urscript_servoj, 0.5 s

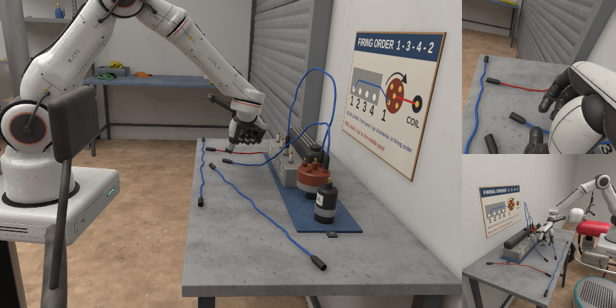R joints -26 31 103 -94 -56 104, 500 438 84, -28 27 -92, 33 93 18, 15, tips 24 41 154, 24 92 157, 9 62 105, -14 57 94, -30 55 84. Torso joints 521. Base. Camera 582 -747 474, -7 94 -33, 99 9 4
servoj([-0.4558, 0.5326, 1.7899, -1.6350, -0.9843, 1.8217])
rq_move(227)
set_thumb([0.024, 0.041, 0.154])
set_index([0.024, 0.092, 0.157])
set_middle([0.009, 0.062, 0.105])
set_ring([-0.014, 0.057, 0.094])
set_little([-0.030, 0.055, 0.084])
set_torso([0.521])
set_base([0.000, 0.000, 0.0000])

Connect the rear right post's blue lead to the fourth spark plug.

servoj([-0.5391, 0.6988, 1.6718, -1.6792, -0.9440, 2.1104])
set_index([0.024, 0.092, 0.156])
